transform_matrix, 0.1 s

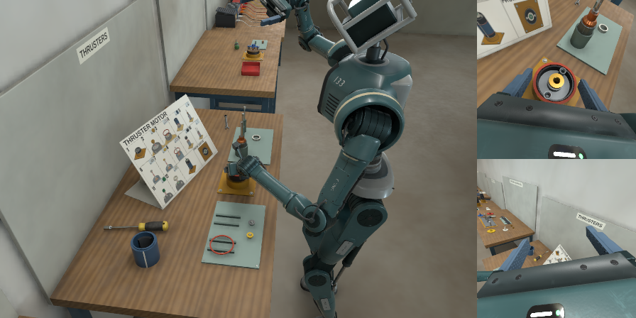R 405 -164 655, 73 68 -7, 65 -64 41, 110. L 441 -35 80, 29 -72 -64, -93 -37 0, 90. Base. Camera 290 1103 990, 10 -79 -60, -99 -13 0
right matrix: -0.236 0.646 0.726 0.405 0.343 -0.644 0.684 -0.164 0.909 0.410 -0.070 0.655; gripper: 0.110
left matrix: 0.234 -0.929 0.286 0.441 -0.591 -0.370 -0.717 -0.035 0.772 -0.001 -0.636 0.080; gripper: 0.090
base: 0.000 0.000 0.000

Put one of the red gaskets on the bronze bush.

right matrix: -0.236 0.646 0.726 0.406 0.342 -0.644 0.684 -0.164 0.909 0.410 -0.069 0.655
left matrix: 0.230 -0.930 0.287 0.441 -0.591 -0.367 -0.719 -0.034 0.774 -0.004 -0.634 0.082
